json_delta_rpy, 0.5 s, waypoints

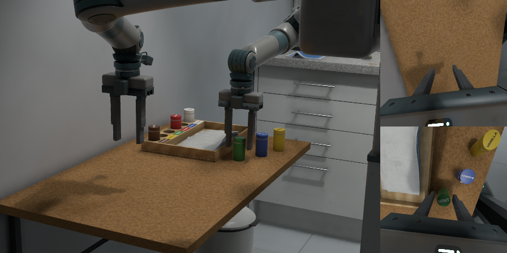R 390 -205 811, 0 0 -100, -100 -4 0, 58. L 548 181 907, 0 0 -100, -100 -4 0, 58. Base. Camera -316 1546 1365, 43 -86 -26, -89 -45 1

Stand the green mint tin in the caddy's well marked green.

{"right": {"position": {"x": 0.0, "y": -0.6, "z": -1.5}, "rotation": {"roll": 0.0, "pitch": 0.1, "yaw": 0.0}, "grip": 0.41}, "left": {"position": {"x": 0.0, "y": -0.1, "z": 0.1}, "rotation": {"roll": 0.0, "pitch": 0.1, "yaw": 0.0}}}
